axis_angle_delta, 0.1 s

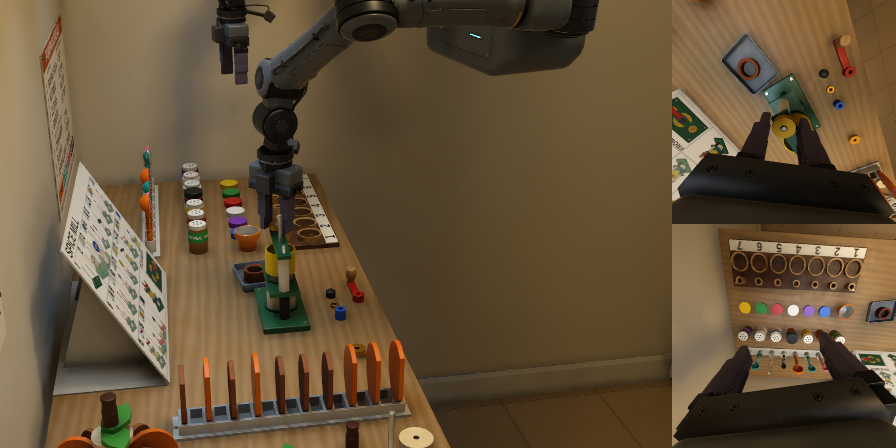R 361 -534 344, 0 0 -100, 0 100 0, 94. L 444 -49 168, 0 0 -100, -58 82 0, 38. Base. Camera 1014 1463 868, -38 -83 -40, -91 41 1

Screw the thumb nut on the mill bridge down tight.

right position: 0.0 0.0 0.0
left position: 0.0 0.0 0.0; rotation: 0.00 0.00 1.00 5.8; gripper: 4.4
base: 0.0 0.0 0.0
